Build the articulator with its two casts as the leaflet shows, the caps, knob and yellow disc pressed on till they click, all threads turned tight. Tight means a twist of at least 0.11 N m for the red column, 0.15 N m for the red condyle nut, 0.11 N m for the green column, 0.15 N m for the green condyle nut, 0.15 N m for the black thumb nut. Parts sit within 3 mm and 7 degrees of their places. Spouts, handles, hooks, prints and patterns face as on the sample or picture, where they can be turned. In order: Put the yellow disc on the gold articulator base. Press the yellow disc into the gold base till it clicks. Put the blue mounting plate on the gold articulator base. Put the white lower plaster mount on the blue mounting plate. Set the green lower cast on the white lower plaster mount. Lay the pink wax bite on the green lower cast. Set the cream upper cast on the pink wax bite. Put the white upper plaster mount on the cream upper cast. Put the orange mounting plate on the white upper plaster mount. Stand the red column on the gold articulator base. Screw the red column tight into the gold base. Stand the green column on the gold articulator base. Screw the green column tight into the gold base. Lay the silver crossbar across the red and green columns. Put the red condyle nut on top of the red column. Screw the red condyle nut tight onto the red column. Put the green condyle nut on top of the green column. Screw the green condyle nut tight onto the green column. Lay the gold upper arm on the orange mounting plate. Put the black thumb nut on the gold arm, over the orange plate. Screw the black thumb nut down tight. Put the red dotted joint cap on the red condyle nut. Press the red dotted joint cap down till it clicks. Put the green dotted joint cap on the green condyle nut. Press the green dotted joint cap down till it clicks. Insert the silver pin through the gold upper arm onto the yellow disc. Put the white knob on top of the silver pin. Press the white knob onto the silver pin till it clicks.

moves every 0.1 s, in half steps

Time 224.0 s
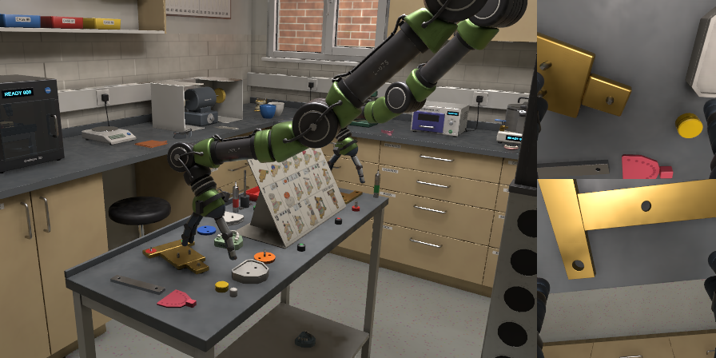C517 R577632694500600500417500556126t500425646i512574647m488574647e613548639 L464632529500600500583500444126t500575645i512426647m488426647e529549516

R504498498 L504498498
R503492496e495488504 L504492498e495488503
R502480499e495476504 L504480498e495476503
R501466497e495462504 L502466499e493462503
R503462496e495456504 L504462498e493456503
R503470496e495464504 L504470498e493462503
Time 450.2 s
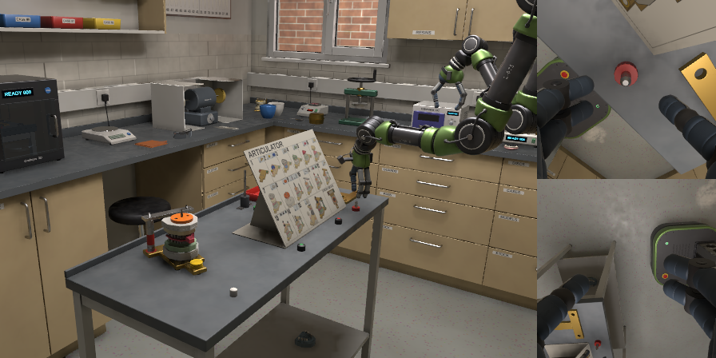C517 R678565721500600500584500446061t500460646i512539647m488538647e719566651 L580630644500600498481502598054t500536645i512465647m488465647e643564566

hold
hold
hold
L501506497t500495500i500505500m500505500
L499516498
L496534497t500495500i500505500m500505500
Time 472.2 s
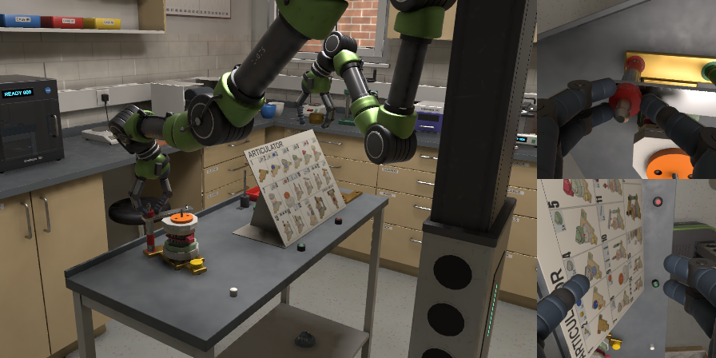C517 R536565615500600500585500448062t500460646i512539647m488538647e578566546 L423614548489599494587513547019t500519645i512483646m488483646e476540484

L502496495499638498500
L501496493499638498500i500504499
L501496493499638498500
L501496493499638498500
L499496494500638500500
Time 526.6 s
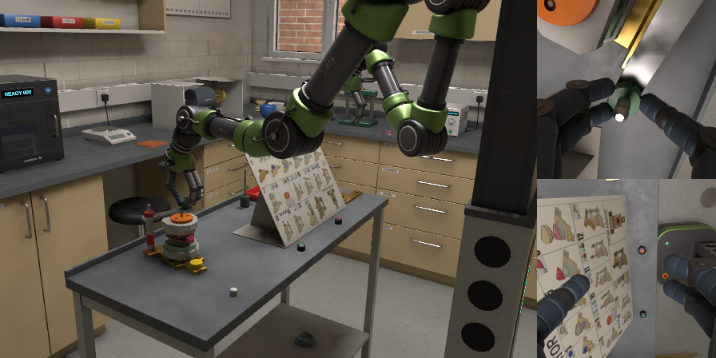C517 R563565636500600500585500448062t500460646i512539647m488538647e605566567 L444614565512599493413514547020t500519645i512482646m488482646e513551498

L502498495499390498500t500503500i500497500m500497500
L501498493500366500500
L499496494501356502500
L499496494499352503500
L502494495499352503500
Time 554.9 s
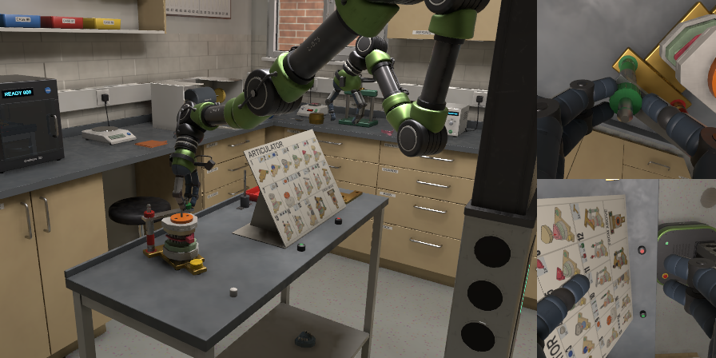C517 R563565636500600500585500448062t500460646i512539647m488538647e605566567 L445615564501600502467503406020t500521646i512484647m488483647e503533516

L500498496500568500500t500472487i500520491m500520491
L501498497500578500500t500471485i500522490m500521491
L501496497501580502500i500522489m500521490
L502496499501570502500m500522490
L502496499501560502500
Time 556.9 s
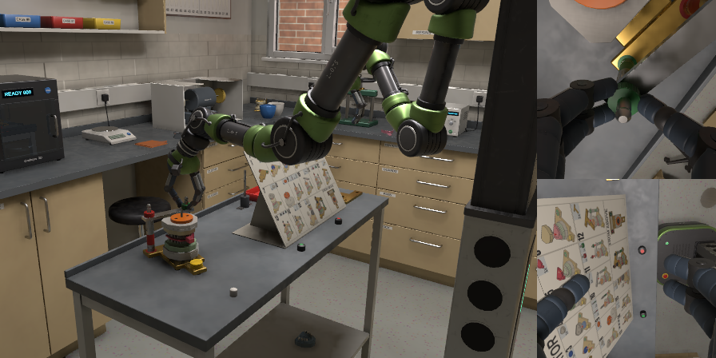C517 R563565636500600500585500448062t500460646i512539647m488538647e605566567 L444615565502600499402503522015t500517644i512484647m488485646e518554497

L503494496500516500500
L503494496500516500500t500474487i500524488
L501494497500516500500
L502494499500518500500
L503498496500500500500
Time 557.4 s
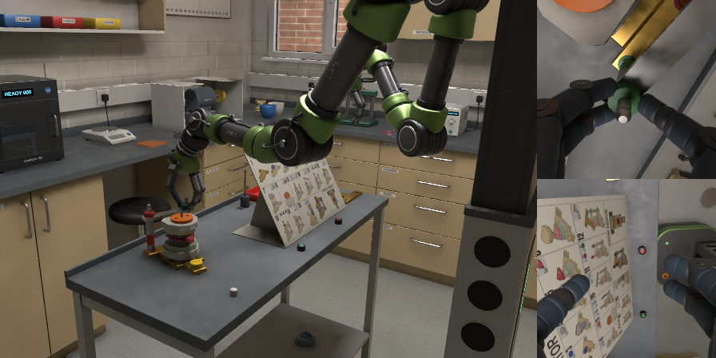C517 R563565636500600500585500448062t500460646i512539647m488538647e605566567 L444616565503600498405503533015t500517644i512484647m488485646e518555495

hold
hold
hold
hold
L501496497501506502500
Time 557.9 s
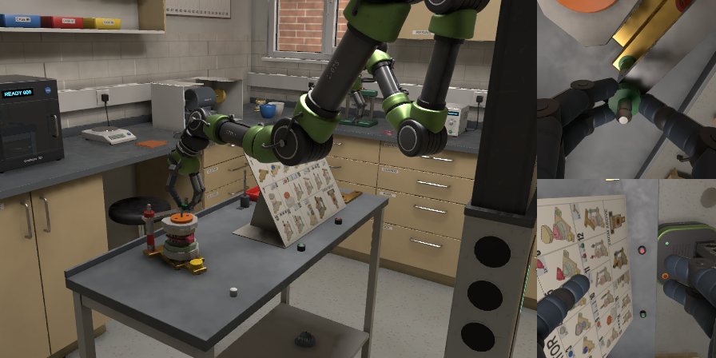C517 R563565636500600500585500448062t500460646i512539647m488538647e605566567 L444616564503600499405503530015t500517644i512485646m488485646e518554496

L501496497501512502500
hold
L501496497500508500500
hold
hold
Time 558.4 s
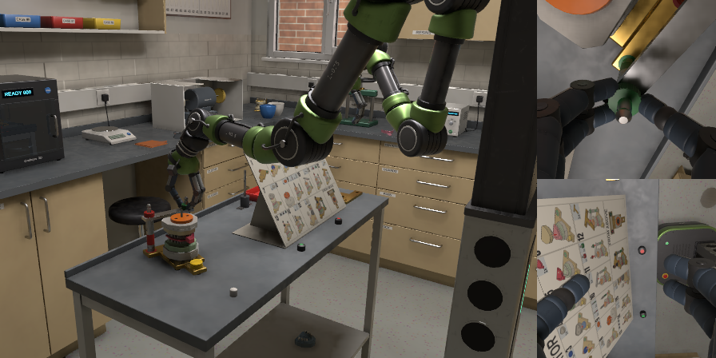C517 R563565636500600500585500448062t500460646i512539647m488538647e605566567 L444616565503600499406503535015t500517644i512485646m488485646e518555495

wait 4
L501494497
hold
hold
R496510495500490500500t500498500i500503500m500503500 Lt500486495i500512495m500511496
R489528494500474500500 L501492497t500501500i500501500m500501500
R474558492500450500500 L501488497t500501500i500499500m500499500
R464582493500428500500 L501484497t500502500i500498500m500498500
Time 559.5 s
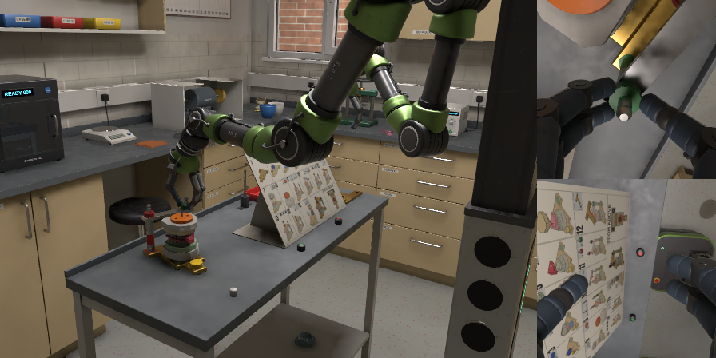C517 R561570635500600500591500459065t500459646i512541647m488541647e606567565 L444615565503600499406503535019t500519645i512483647m488484646e518555495

R454602491500412500500 L500472496t500503499i500497499m500497499
R451610490501406502500 L501458493500500500500t500508500i500491499m500491500
R453606489499410503500 L502434477500496500500t500517501i500483500m500483501
R458594491499418503500 L504416452500488500500t500516501i500482500m500482501
R468570493501438502500 L510412412501480502500
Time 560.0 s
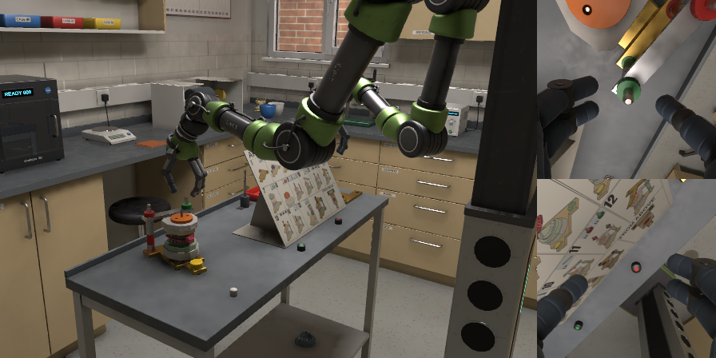C517 R551592634500600500597500522066t500458646i512541647m488541647e605567565 L444604562502600499406502533047t500533645i512469647m488469647e519556493

R480546494501458502500 L513420377501472502500t500506500m500493500
R489522494501478502500 L516432354501466502500
R496508495500490500500 L516438345498464501500m500498500
L515444343498462501500
L514446341498462501500
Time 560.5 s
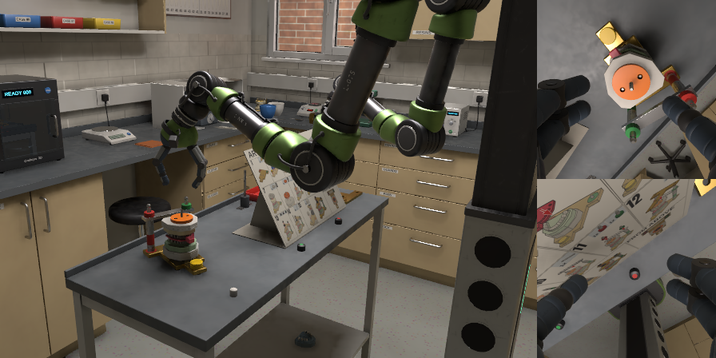C517 R548598633500600500591500541066t500458646i512541647m488541647e604566567 L447588530500600500400500508060t500539645i512462646m488462647e527563479

L514448341498462501500
L514448341500462500500
L514448341500462500500
L516448340497462499500
L516450340497462499500
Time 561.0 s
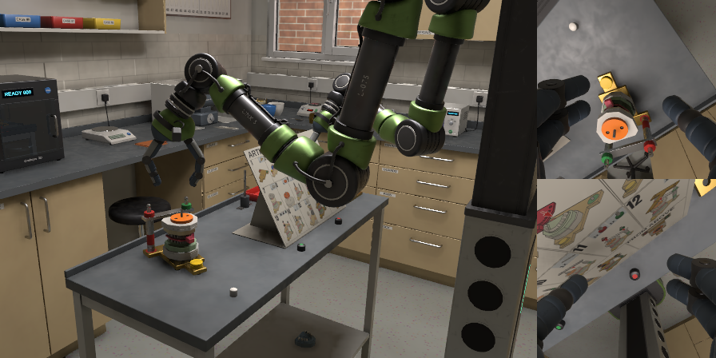C517 R548598633500600500591500541066t500458646i512541647m488541647e604566567 L450577497500600501402500480060t500539645i512462646m488462647e534566468

L514450341497462499500
L514450341498462501500
L514452341498462501500
L515458352497464499500
L514466368497468499500
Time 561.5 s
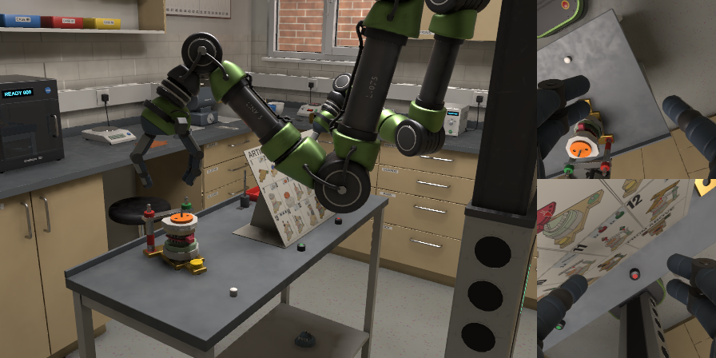C517 R548598633500600500591500541066t500458646i512541647m488541647e604566567 L453568467499600501410500457060t500539645i512462646m488462647e535566463

L510476398497476499500
L506486429498484501500
L504492461
L503496483
hold
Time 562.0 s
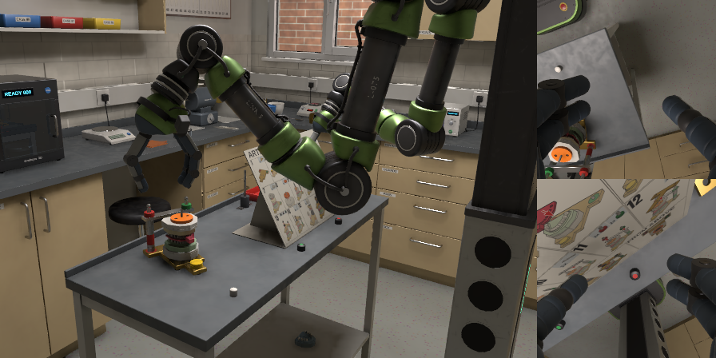C517 R548598633500600500591500541066t500458646i512541647m488541647e603566567 L454565453499600500415500447060t500539645i512462646m488462647e534566460

hold
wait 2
R504498498 L502502499
hold
R504498500 L503502501
hold
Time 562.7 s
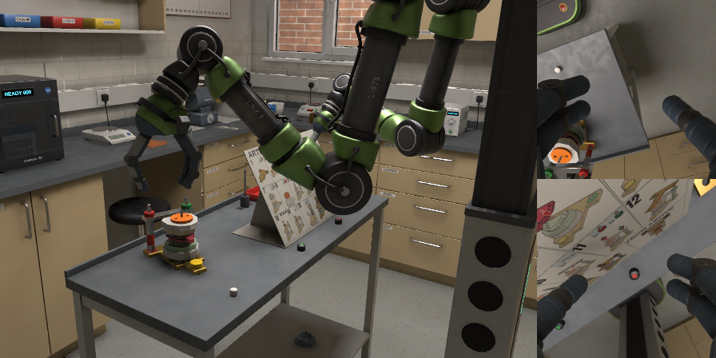C517 R548598633500600500591500541066t500458646i512541647m488541647e604566567 L454565453499600500415499447060t500539645i512462646m488462647e534566460

hold
hold
hold
B499494500
B497483500
L505496502500498500500 B495470500
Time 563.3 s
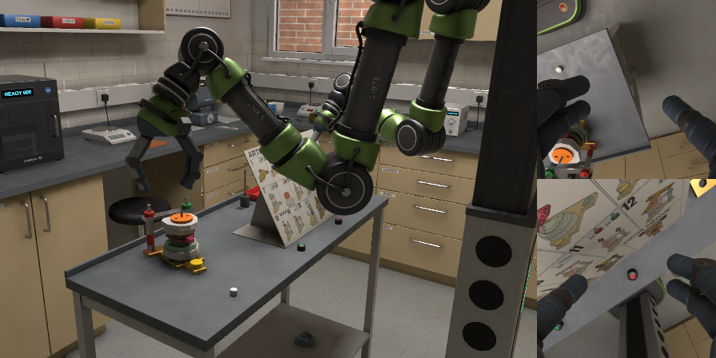C517 R549598634501600500591499541066t500458646i512541647m488541647e606566569 L455566454500600500415500447060t500539645i512462646m488462647e536566463

B493459500
B491450500
B490444501
B489441501
B489440500
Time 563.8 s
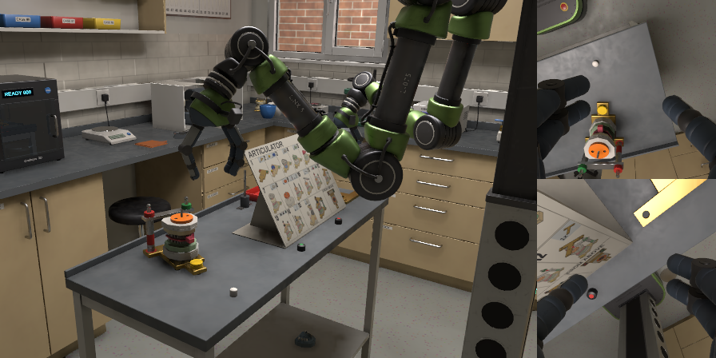C517 R570598656500600500591500541066t500458646i512541647m488541647e625566590 L476565476500600500416499446060t500539645i512462646m488462647e555566483

B490442500
B491447501
B492455501
B493464500
B496474500
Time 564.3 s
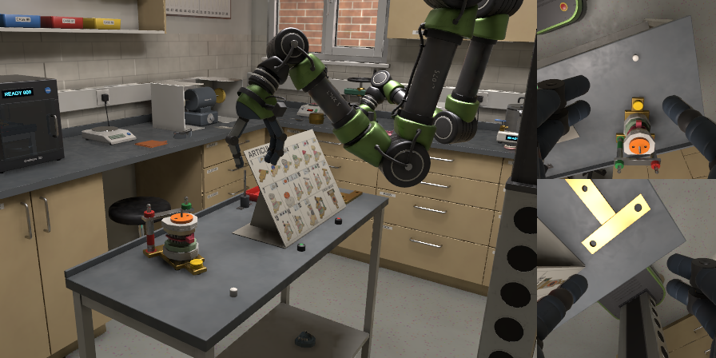C517 R589599676500600500591500541066t500458646i512541647m488541647e643566609 L495565496499600499416499446060t500539645i512462646m488462647e574566502

B498486500
hold
hold
hold
hold
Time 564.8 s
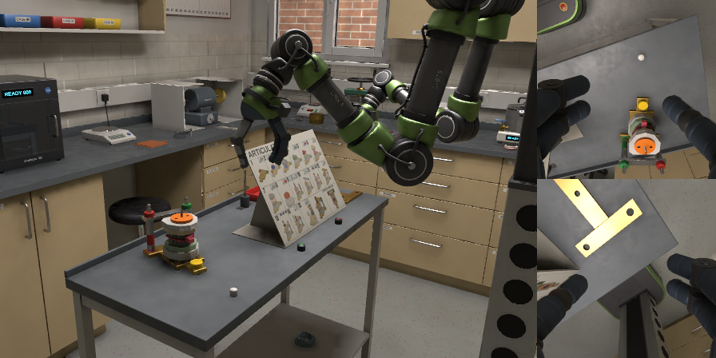C517 R590598677500600500591500541066t500458646i512541647m488541647e646566612 L496566497500600500416500446060t500539645i512462646m488462647e576566505

hold
hold
R497514503500494500500
R484530503500484500500
R463560506502468499500
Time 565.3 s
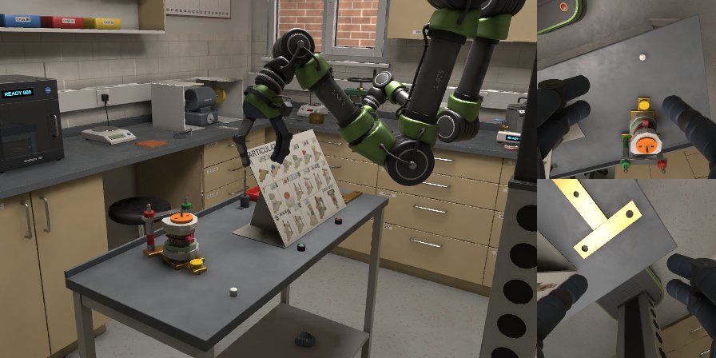C517 R590600679500600500590500544066t500458646i512541647m488541647e645566613 L497565498500600500416499446060t500539645i512462646m488462647e576566505

R448586511502456499500
R439608515502446499500
R438618518502444499500
R441614516502448499500
R451602514502454499500
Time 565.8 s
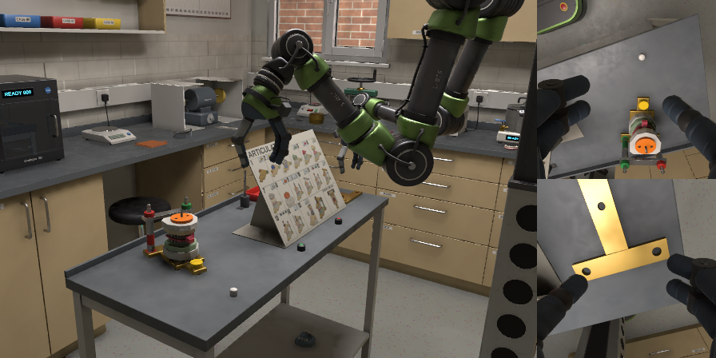C517 R577622682501600501568498573066t500458646i512541647m488541647e637563622 L496565497500600500416500446060t500539645i512462646m488462647e576566505

R466576507502466499500
R479552503500478500500
R491526500
R497510499501496502500
hold
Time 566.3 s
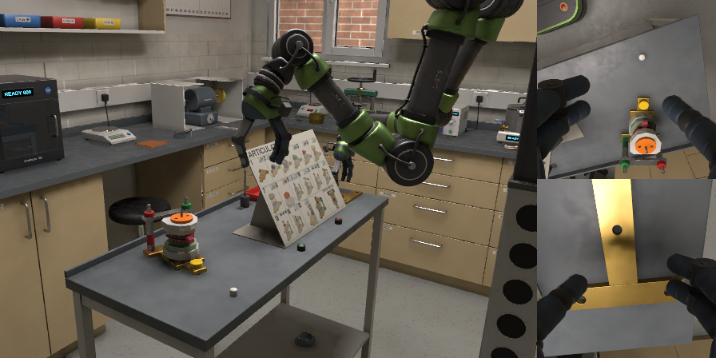C517 R572633683502600502555498583066t500458646i512541647m488541647e631559628 L496565497500600500416500446060t500539645i512462646m488462647e576566505

hold
hold
hold
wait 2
R500500500
hold
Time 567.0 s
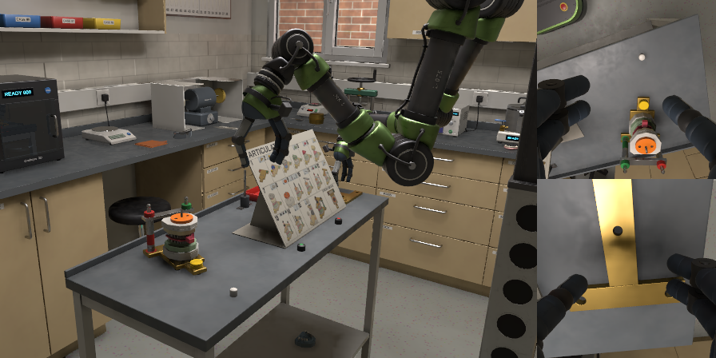C517 R572634683501600502555498583066t500458646i512541647m488541647e631559628 L496565497500600500416500446060t500539645i512462646m488462647e576566505

hold
hold
R499504498t500504500i500496500m500496500
R498512496t500505500i500495500m500495500
R497526495502502499500
R497536495t500505500i500495500m500495500
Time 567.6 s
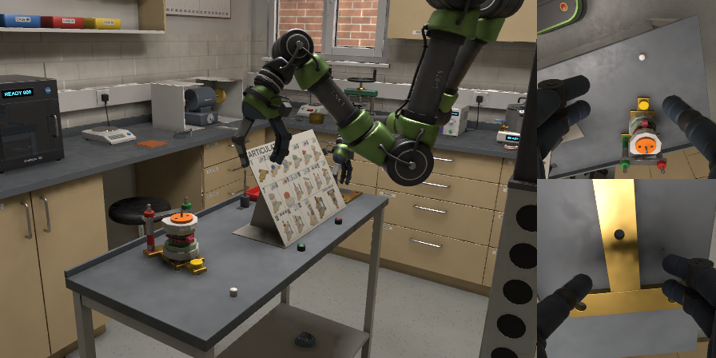C517 R571637683502600502556497583057t500463646i512537647m488537647e630559629 L496565497500600500416500446060t500539645i512462646m488462647e576566505

R497542495t500505500i500495500m500495500
R498542496t500505500i500495500m500495500
R501534497t500506500i500495500m500495500
R502522499t500506500i500494500m500494500
R502510499t500506500i500494500m500494500
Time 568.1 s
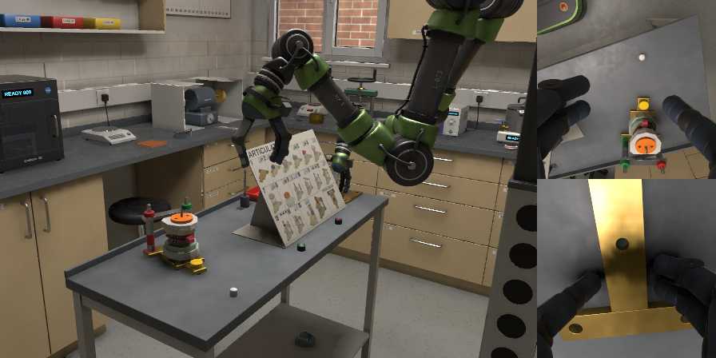C517 R571644682502600502556497583042t500471646i512530647m488530647e629558631 L496565497500600500416500446060t500539645i512462646m488462647e576566505

Rt500506500i500494500m500494500
Rt500506500i500494500m500494500
Rt500506500i500494500m500494500
Rt500506500i500494500m500494500
Rt500503499i500497499m500497499
Rt500509497i500494498m500494498
Rt500515494i500490496m500489496
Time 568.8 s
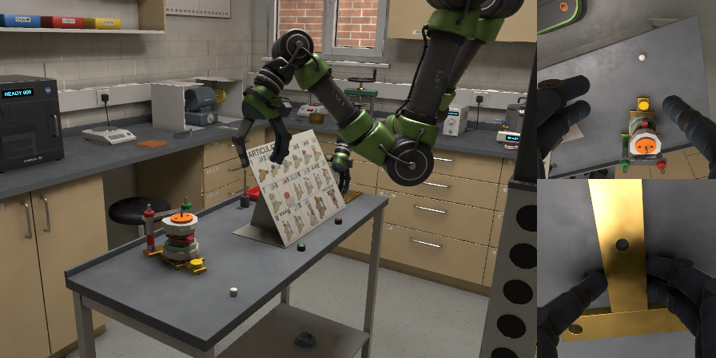C517 R571644682501600502556497583031t500476646i512523647m488523647e629558631 L496565497500600500416500446060t500539645i512462646m488462647e576566505

Rt500516494i500488496m500488496
Rt500516494m500488496
Rt500515495
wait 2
R502496499
R500486500500496500500
R496474502500492500500
R484458508502472499500
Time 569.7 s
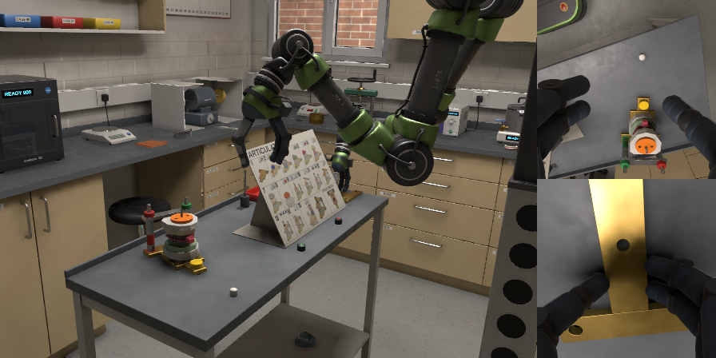C517 R571643682502600502555497583029t500477645i512523647m488523647e629558631 L496565497500600500416500446060t500539645i512462646m488462647e576566505

R468446517504446498500
R452438524508422498500
R443438529508408498500
R441440529508402498500
R441442529509400500500
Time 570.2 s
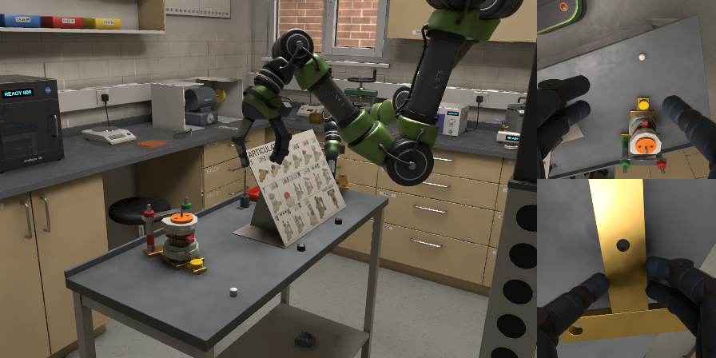C517 R561631688500600508504492600029t500477645i512523647m488523647e617549639 L496565497500600500416500446060t500539645i512462646m488462647e576566505

R443442529510400502500
R444440526508400503500
R446438525506400504500
R447436524506398504500
R448432522505398506500
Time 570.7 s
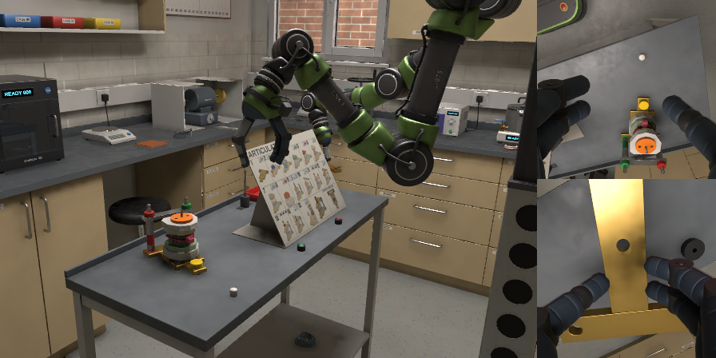C517 R548619694490599510436486576029t500477645i512523647m488523647e603537645 L496565497500600500416500446060t500539645i512462646m488462647e577566505

R449426519503398505500
R453422517502404504500
R458424515501412502500
R467434511500428500500
R477450506500446500500
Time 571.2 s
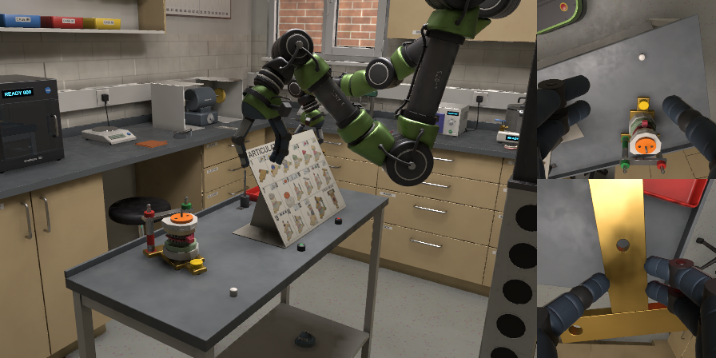C517 R538605698483598502403483519029t500477645i512523647m488523647e596529646 L496565497500600500416500446060t500539645i512462646m488462647e577566505

R487468501500466500500
hold
R501492497
hold
hold
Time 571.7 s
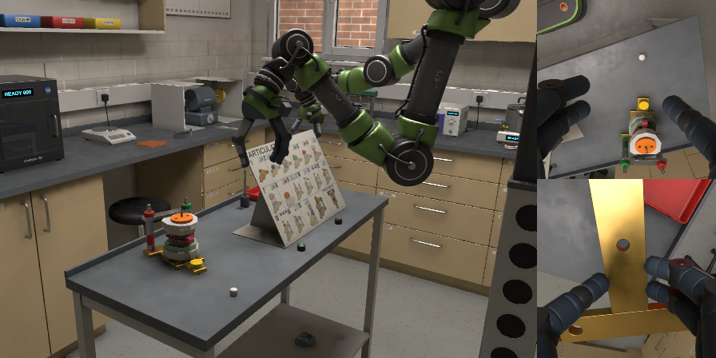C517 R536601698483599499402483504029t500477645i512523647m488523647e594528646 L496565497500600500416500446060t500539645i512462646m488462647e577566505

R504496498
hold
R505496497
R505496497
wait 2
B500501500
B500504500
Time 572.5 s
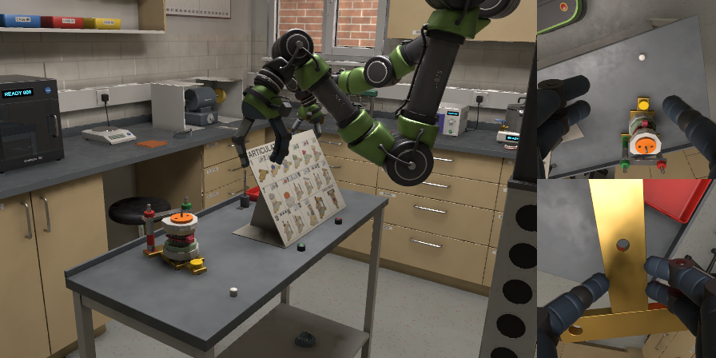C517 R536601698483598499402483504029t500477645i512523647m488523647e595529645 L496565497500600500416500446060t500539645i512462646m488462647e576566505

B500509500
B500515500
B500521500
B500527500
B500533500
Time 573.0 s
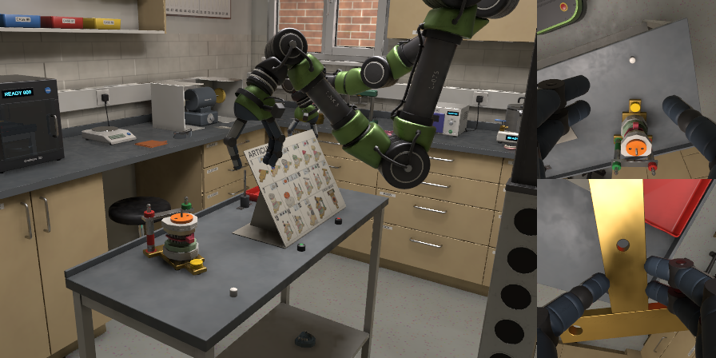C517 R531601691483598499402483504029t500477645i512523647m488523647e590529638 L492565490500600499416499446060t500539645i512462646m488462647e571566497

B500538500
B500543500
B500547500
B500551500
B500555500
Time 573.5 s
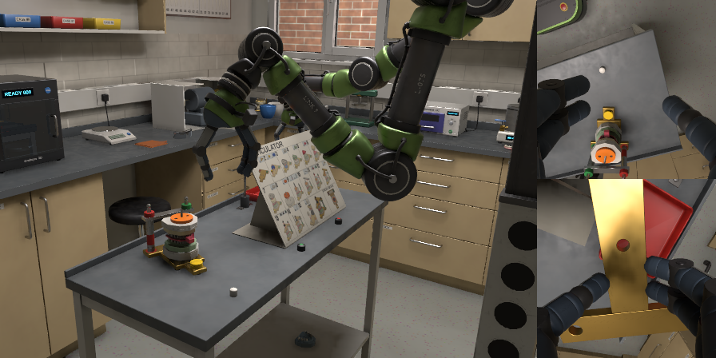C517 R518601671483598499402483504029t500477645i512523647m488523647e576529618 L478565470500600500416499446060t500539645i512462646m488462647e558566477

B500559500
B501562500
B501564500
B500566499
B500567499
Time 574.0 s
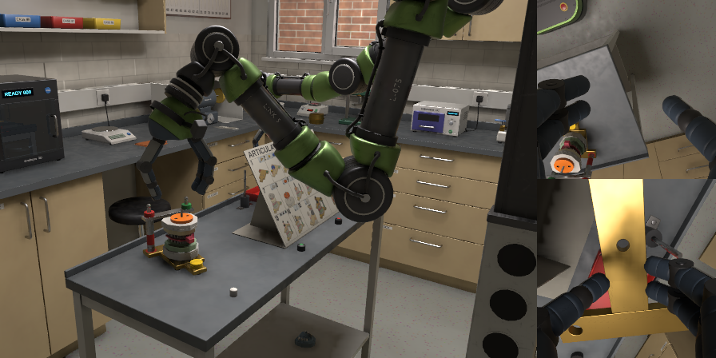C517 R499601642483599499402483504029t500477645i512523647m488523647e558529589 L459565441500600500416500446060t500539645i512462646m488462647e539566449

B500567500
B500567500
B500567500
B500566500
B500564500
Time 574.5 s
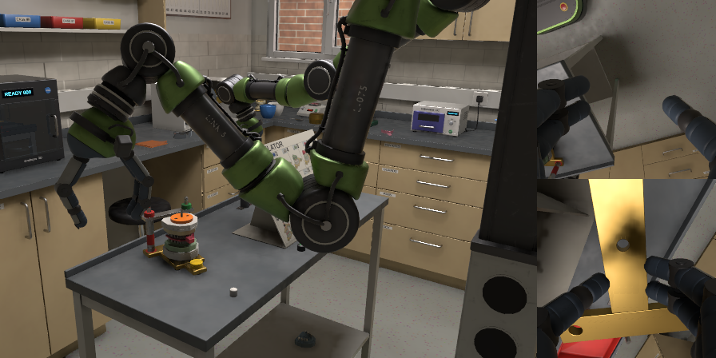C517 R479601612483599499402483504029t500477645i512523647m488523647e538529559 L439565411500600500416500446060t500539645i512462646m488462647e519566418

B500562500
B500559500
B500556500
B500552500
B500548500
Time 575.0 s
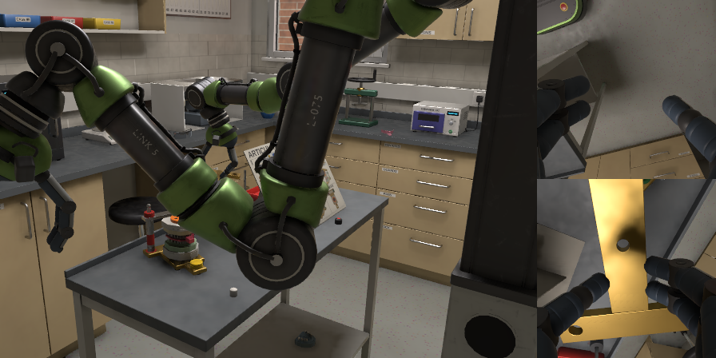C517 R463601587483599499402483504029t500477645i512523647m488523647e520529532 L423565386500600500416500446060t500539645i512462646m488462647e502566392

B500544500
B501539500
B501533500
B500527500
B500522500
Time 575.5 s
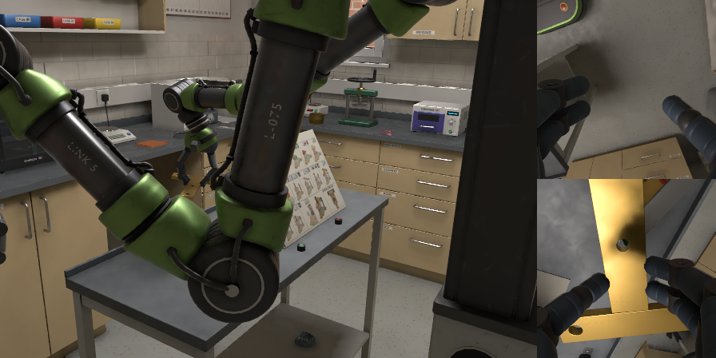C517 R450601568483599499402483504029t500477645i512523647m488523647e509529515 L410566367500600500416500446060t500539645i512462646m488462647e490566375

B500516499
B500510499
Rt500514496i500487496m500487496
hold
hold
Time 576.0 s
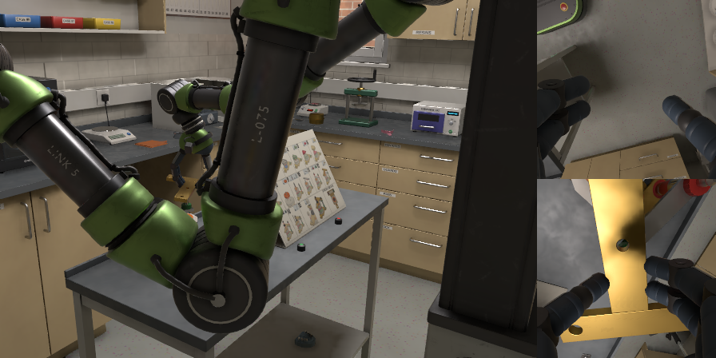C517 R448601564483599499402483504029t500477645i512523647m488523647e506529512 L407565363500600500416500446060t500539645i512462646m488462647e488566371

R498496496501488497500
R492492488502474495500
R479488479502450490500
R469486472505430487500
R464488470507420486500
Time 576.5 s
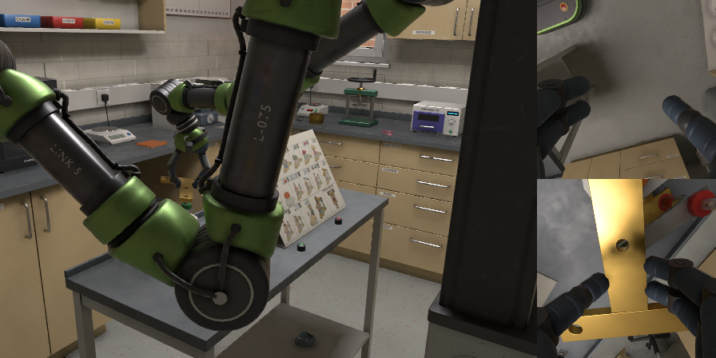C517 R445600563488599497403488480029t500477645i512523646m488523647e503526510 L407565364500600500416500446060t500539645i512462646m488462647e488566371

R467492471508422485500
R476500478508438488500
R484504485505456491500
R494504492503476496500
hold
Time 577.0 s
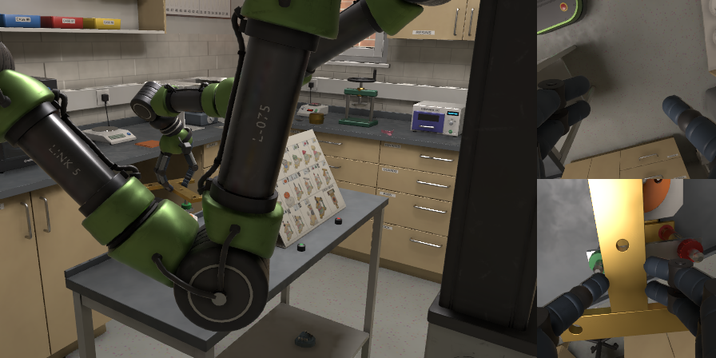C517 R439600558498600497419497441029t500477645i512523646m488523647e499525505 L407565364500600500416500446060t500539645i512462646m488462647e488566371

hold
hold
R504498489
R506500480
R508504465502500499500
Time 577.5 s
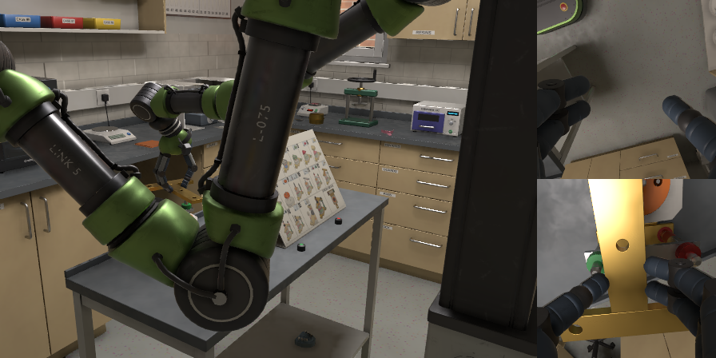C517 R439600558498600498420497440029t500477645i512523646m488523647e499527503 L407565364500600500416500446060t500539645i512462646m488462647e488566371

R510506456
R511510448
R512512450
R510512460501498502500
R509512472
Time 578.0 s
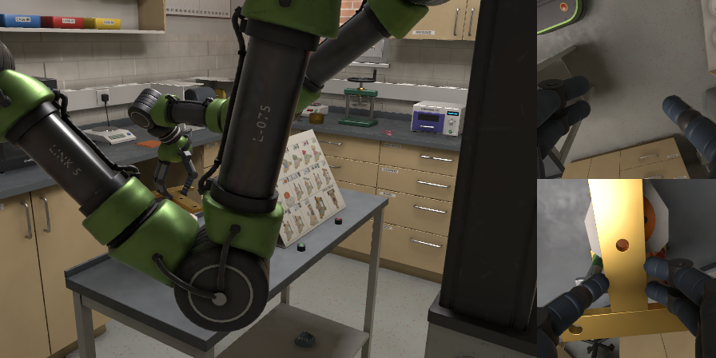C517 R441603548498600499420498440029t500477645i512523646m488523647e504536496 L407565364500600500416500446060t500539645i512462646m488462647e488566371

R506518484
R503524492500500500500
R503528496
R504528498
R504526498
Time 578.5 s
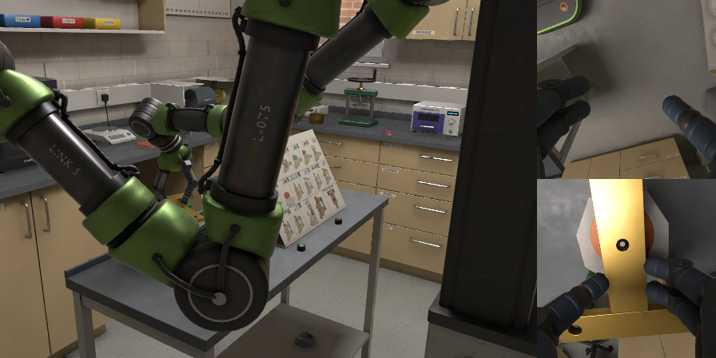C517 R441608546498600499420498440029t500477645i512523647m488522646e504537495 L407565364500600500416500446060t500539645i512462646m488462647e488566371

R504520500
R502516499t500513496
R502516499
hold
Rm500492498
